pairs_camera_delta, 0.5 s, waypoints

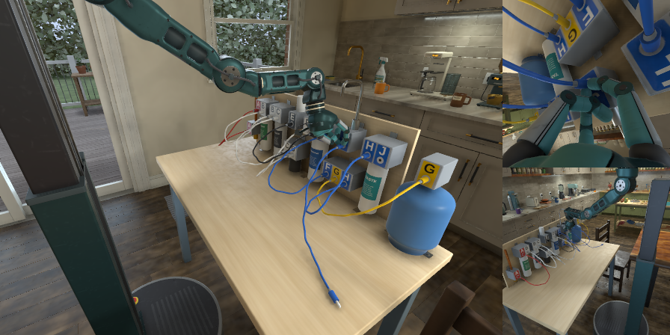R 308 -82 857, 69 57 45, 52 -82 24, 17, tips 0 29 107, 10 5 150, -9 5 149. Base. Camera 579, 0 -89 -46

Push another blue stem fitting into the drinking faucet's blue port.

position x=-5 y=+6 z=-2 rotation rx=+0.0 ry=+0.2 rz=+0.0 grip=-15 thumb thumb_x=+0 thumb_y=+0 thumb_z=-1 index index_x=-13 index_y=-7 index_z=-7 middle middle_x=+13 middle_y=-9 middle_z=-9 | base forward=+0 left=+0 turn_left=+0.0
